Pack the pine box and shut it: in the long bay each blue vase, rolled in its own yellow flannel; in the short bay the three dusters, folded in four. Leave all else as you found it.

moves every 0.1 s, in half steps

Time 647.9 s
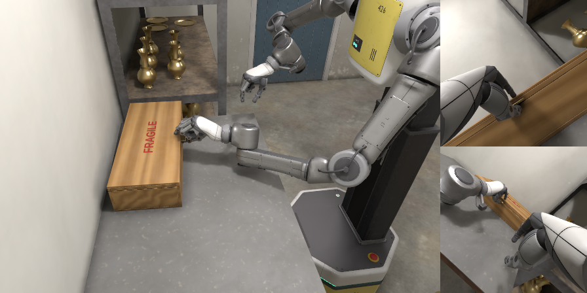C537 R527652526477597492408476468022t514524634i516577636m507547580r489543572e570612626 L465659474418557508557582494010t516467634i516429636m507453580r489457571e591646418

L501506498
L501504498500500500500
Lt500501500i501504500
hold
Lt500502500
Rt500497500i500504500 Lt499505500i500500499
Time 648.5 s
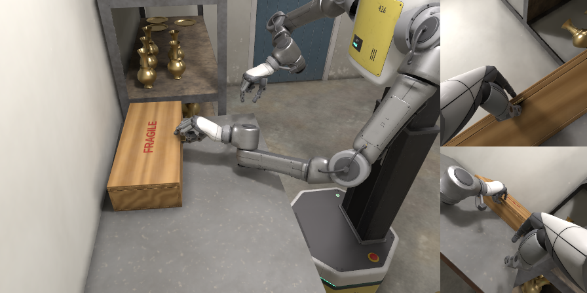C537 R527652526477597492408476468022t514524634i516577636m507547580r489543572e570612626 L465659473418557508557582494011t516468634i516429636m507453580r489457571e591646417

Rt499493500i500507500 L504502499t499508500i500496499
Rt499490500i500510500 L508502500t498510500i500491499
Rt498489500i500511500 L510498501t498511500i500487499
Rt498489500i500511500 L516494501t498511500i500484499
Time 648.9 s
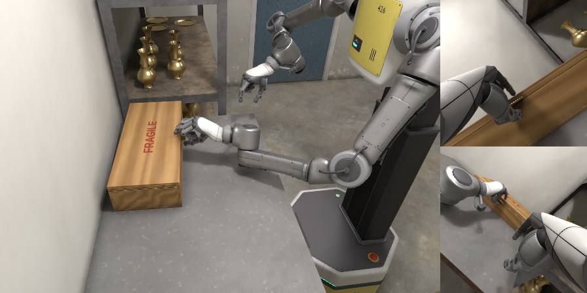C537 R527652526477597492408476468036t513515634i516587636m507547580r489543572e570612626 L466660474418557508557582494025t514478634i516420635m507453580r489457571e592647417

Rt498489500i500511500 L523492501t498511500i500488500
Rt498488500i500511500 L523492499501500498500t498511500i500490501
Rt498488500i500511500 L521490498t498511500i500492501
Rt498489499i500511499 L525486499500500494500t498512499i500491500e519510499
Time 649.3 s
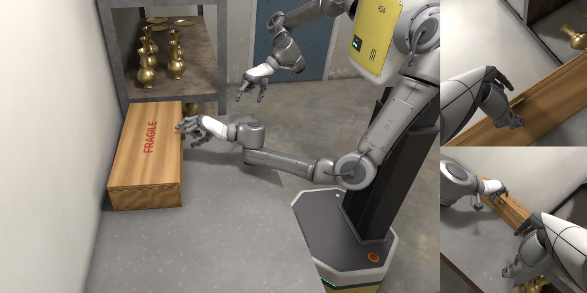C537 R527652526477597492408476468058t510501634i516602636m507547580r489543572e570612626 L470658474419558508558581494046t512491634i516405636m507453580r489457571e596649417

Rt498490499i500510499 L537480496499498489500t498512500i500490500e528512498
Rt499493499i500507499 L547472491498498485500t498511500i500489500e529508488
L551466484499498483500t498510499i500489499e522498469
L551466476497500482500t499507499
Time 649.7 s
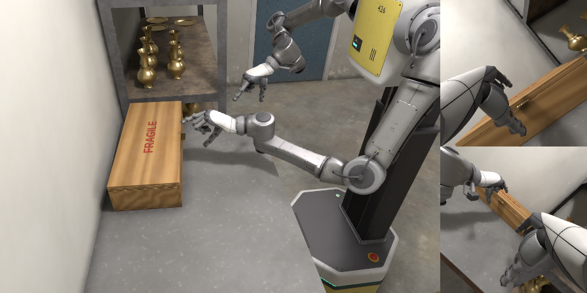C537 R527652526477597492408476468073t509490633i516612634m507547580r489543572e570612626 L479653472426566507566575494068t509506634i516391635m507453580r489457571e602650414

L547466468498500480500
L545466461498498480500
L544466457498498480500
L545468455498498480500
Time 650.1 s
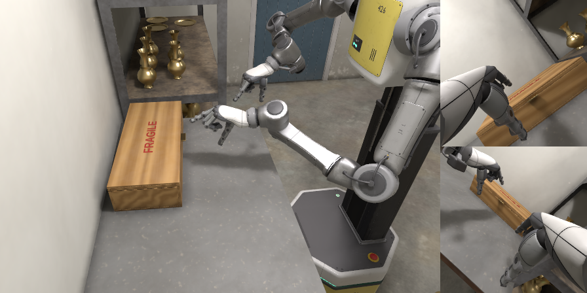C537 R527652526477597492408476468072t509490633i516610635m507547580r489543572e570612626 L489647464436576506576565493073t509510633i516388634m507453580r489457571e603646401

L544470453498498480500e500466437
L542476452499498483500e503466440
L541482454498496485500
L545484455498496487500
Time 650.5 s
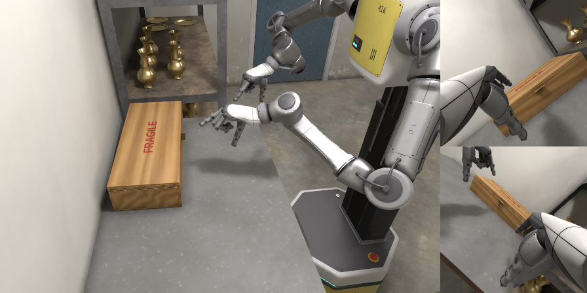C537 R527652526477597492408476468072t509490633i516610635m507547580r489543572e570612626 L499642454446584504584554494073t509510633i516388634m507453580r489457571e605639389

L545486455500496487500
L546488453500496487500
L546488451499496489500
L544488451499496489500e527468454
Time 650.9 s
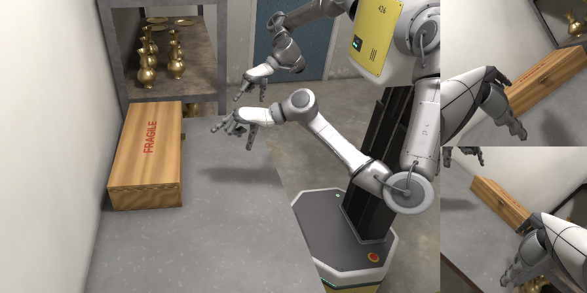C537 R527652526477597492408476468072t509490633i516610635m507547580r489543572e570612626 L509640444453588503588547496073t509510633i516388634m507453580r489457571e612635380

L544492451498496487500
L539494453499496489500
L536494459499496489500
L528496469
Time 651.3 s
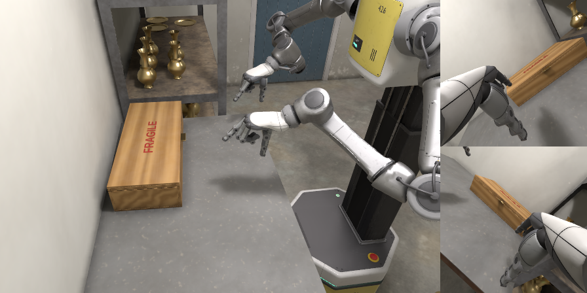C537 R527652526477597492408476468072t509490633i516610635m507547580r489543572e570612626 L517639434461592501592539498073t509510633i516388634m507453580r489457571e619628372

L518496481499498496500
L509500490
hold
L502498501
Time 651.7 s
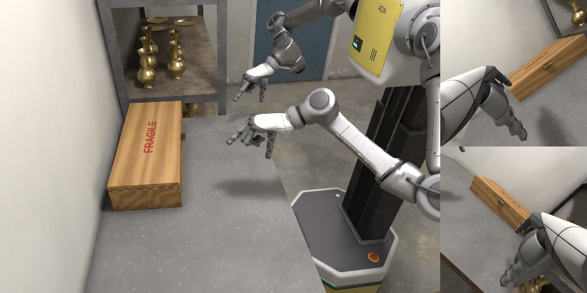C537 R527652526477597492408476468072t509490633i516610635m507547580r489543572e570612626 L520639432463593501593537499073t509510633i516388634m507453580r489457571e621627369

hold
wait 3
L501500502
R501500502
hold
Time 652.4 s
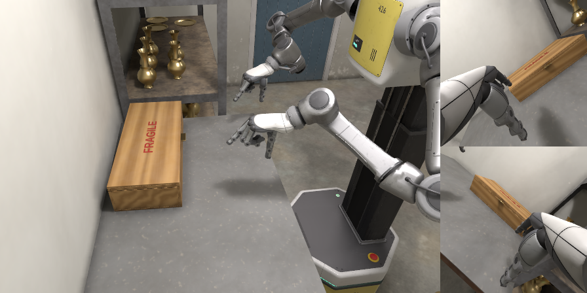C537 R527652526477597492408476468072t509490633i516610635m507547580r489543572e570612627 L520639432463593501593537499073t509510633i516388634m507453580r489457571e621627370

hold
hold
hold
hold
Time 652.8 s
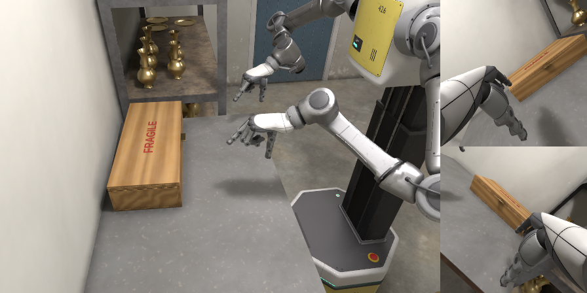C537 R527652526477597492408476468072t509490633i516610635m507547580r489543572e570612627 L520639432463593501593537499073t509510633i516388634m507453580r489457571e621627370

hold
hold
hold
hold
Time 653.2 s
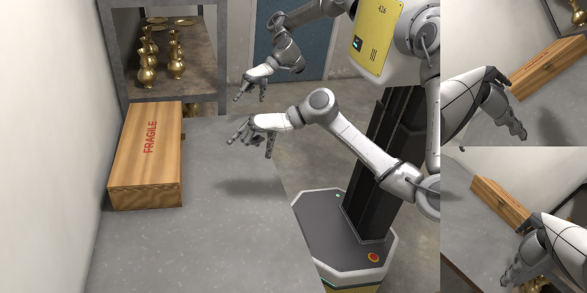C537 R527652526477597492408476468072t509490633i516610635m507547580r489543572e570612627 L520639432463593501593537499073t509510633i516388634m507453580r489457571e621627370

done
